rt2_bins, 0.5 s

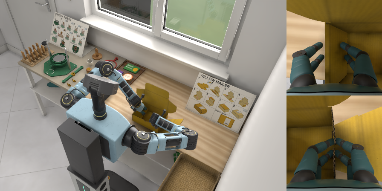R 495 -151 38, 56 0 -83, 0 -100 0, 0, tips 17 -5 130, 19 9 130, -19 6 131, -19 -7 131. L 503 47 50, 42 6 -91, 4 -100 -4, 41, tips 18 22 131, 19 -36 131, -19 -36 131, -19 36 131. Base. Camera -531 -607 1492, 59 36 -72, 55 -84 3

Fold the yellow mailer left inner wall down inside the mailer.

0 128 128 128 128 128 128 255 128 128 128 128 128 128 128 128 128 128 128 128 143 134 122 126 92 127 209 128 122 127 128 138 127 128 138 127 128 119 127 128 128 128
